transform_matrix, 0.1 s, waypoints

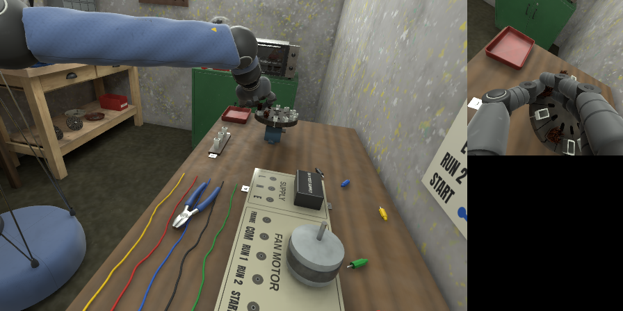R 1031 -373 134, 53 63 -57, 84 -36 40, 0, tips 0 -11 175, 15 0 174, -15 20 178. Base. Camera 597 -1157 407, 36 79 -49, 93 -37 8
matrix: -0.048 0.844 0.534 1.031 0.694 -0.356 0.626 -0.373 0.718 0.400 -0.569 0.134; gripper: 0.000; thumb: 0.000 -0.011 0.175; index: 0.015 0.000 0.174; middle: -0.015 0.020 0.178
base: 0.000 0.000 0.000

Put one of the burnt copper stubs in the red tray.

matrix: -0.040 0.841 0.539 1.031 0.696 -0.363 0.619 -0.371 0.717 0.400 -0.571 0.165; thumb: 0.000 0.006 0.167; index: 0.015 -0.005 0.171; middle: -0.015 0.003 0.171
base: 0.000 0.001 0.000
